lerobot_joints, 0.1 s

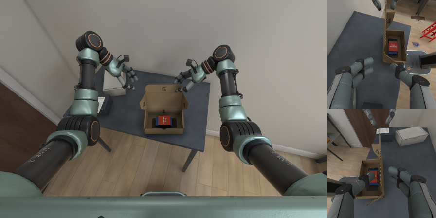R joints 42 0 67 50 -105 17, 611 -69 1019, -4 73 -68, 100 0 -6, 30, tips 0 -24 145, 12 24 147, -12 23 147. L joints 46 4 71 39 -113 14, 618 146 1035, 0 -53 -85, -100 0 0, 36, tips 0 27 146, 12 -26 146, -12 -26 146. Torso joints 772. Base. Head 0 55. Camera 128 1 1523, 57 0 -82, 0 -100 0
{"right_j1.pos": 42.5, "right_j2.pos": 0.5, "right_j3.pos": 66.6, "right_j4.pos": 49.9, "right_j5.pos": -105.0, "right_j6.pos": 16.6, "right_grip.pos": 24, "right_thumb_x.pos": 0.0, "right_thumb_y.pos": -24.0, "right_thumb_z.pos": 145.4, "right_index_x.pos": 11.5, "right_index_y.pos": 23.6, "right_index_z.pos": 146.7, "right_middle_x.pos": -11.5, "right_middle_y.pos": 23.0, "right_middle_z.pos": 146.8, "left_j1.pos": 45.7, "left_j2.pos": 4.1, "left_j3.pos": 71.2, "left_j4.pos": 38.7, "left_j5.pos": -113.3, "left_j6.pos": 13.8, "left_grip.pos": 29, "left_thumb_x.pos": 0.0, "left_thumb_y.pos": 27.5, "left_thumb_z.pos": 145.7, "left_index_x.pos": 11.5, "left_index_y.pos": -26.0, "left_index_z.pos": 146.4, "left_middle_x.pos": -11.5, "left_middle_y.pos": -26.2, "left_middle_z.pos": 146.3, "t1.pos": 772.1, "forward.pos": 0.0, "left.pos": 0.0, "turn_left.pos": 0.0, "pan.pos": -0.1, "tilt.pos": 55.0}

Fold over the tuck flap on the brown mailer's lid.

{"right_j1.pos": 42.2, "right_j2.pos": 0.0, "right_j3.pos": 66.8, "right_j4.pos": 50.1, "right_j5.pos": -104.3, "right_j6.pos": 16.5, "right_grip.pos": 24, "right_thumb_x.pos": 0.0, "right_thumb_y.pos": -24.1, "right_thumb_z.pos": 145.4, "right_index_x.pos": 11.5, "right_index_y.pos": 23.5, "right_index_z.pos": 146.9, "right_middle_x.pos": -11.5, "right_middle_y.pos": 22.9, "right_middle_z.pos": 146.8, "left_j1.pos": 45.7, "left_j2.pos": 4.1, "left_j3.pos": 71.3, "left_j4.pos": 38.7, "left_j5.pos": -113.3, "left_j6.pos": 13.8, "left_grip.pos": 29, "left_thumb_x.pos": 0.0, "left_thumb_y.pos": 27.7, "left_thumb_z.pos": 146.1, "left_index_x.pos": 11.5, "left_index_y.pos": -25.6, "left_index_z.pos": 146.4, "left_middle_x.pos": -11.5, "left_middle_y.pos": -26.1, "left_middle_z.pos": 146.4, "t1.pos": 772.1, "forward.pos": 0.0, "left.pos": 0.0, "turn_left.pos": 0.0, "pan.pos": 0.0, "tilt.pos": 55.0}
